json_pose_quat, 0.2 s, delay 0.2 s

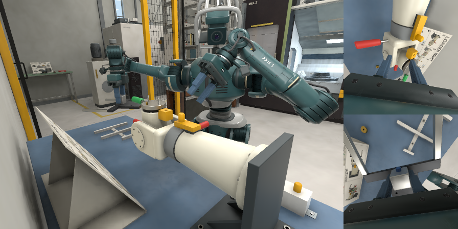R 377 -340 225, 0 0 -100, -94 -33 0, 40. L 446 70 291, 49 -45 -75, 72 -27 64, 44. Base. Camera 969 290 417, -81 -49 -32, -50 86 -4
{"right": {"position": [0.377, -0.340, 0.225], "rotation": [0.000, 0.815, -0.579, 0.000], "gripper": 0.040}, "left": {"position": [0.446, 0.070, 0.291], "rotation": [0.343, 0.791, 0.498, 0.094], "gripper": 0.044}, "base": [0.000, 0.000, 0.000]}

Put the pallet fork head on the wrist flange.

{"right": {"position": [0.413, -0.290, 0.309], "rotation": [-0.003, 0.887, -0.461, 0.004], "gripper": 0.000}, "left": {"position": [0.446, 0.174, 0.269], "rotation": [0.199, 0.812, 0.545, 0.057]}}
